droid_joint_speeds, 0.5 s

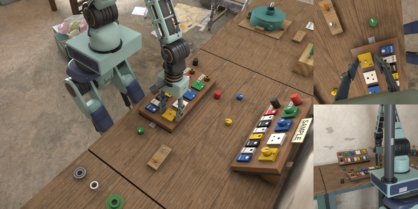R joints 8 27 -2 120 2 34 -102, 439 -70 56, 0 0 -100, -100 -1 0, 60. Torso joints 347. Base. Camera 770 -602 777, -41 54 -74, 79 61 2

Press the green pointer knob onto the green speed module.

[0.06, -0.15, -0.22, 0.05, 0.13, 0.11, 0.46, 0.57, 0.000, 0.000, 0.000, 0.000]
